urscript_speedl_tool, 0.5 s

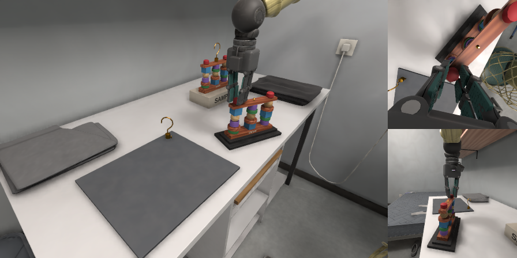R 145 255 629, 0 100 0, 77 0 -63, 23. Camera 1204, 1 52 86, 100 -1 0

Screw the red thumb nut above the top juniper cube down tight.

speedl(in_tool([0.000, 0.000, 0.000, 0.01, 0.00, 0.01]), a=5)
rq_move(171)
